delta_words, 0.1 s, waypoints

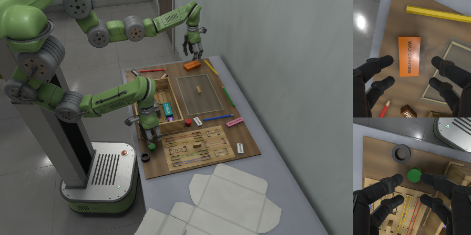R -108 865 667, 4 100 -8, -48 9 87, 24, tips 18 -20 146, 18 20 146, -18 20 146, -18 -21 146. L 91 870 1256, 5 100 -7, 53 -9 -84, 55, tips 19 36 147, 18 -36 146, -18 -36 147, -18 36 146. Base. Camera 964, 0 74 67, 100 0 0

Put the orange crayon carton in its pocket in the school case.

R down 20 tipaway 0 open 1t500500501i500501501m500501501r500501500 L down 24 tipaway 0 open 1t500500500i500500500m500500500r500500500 B500500500
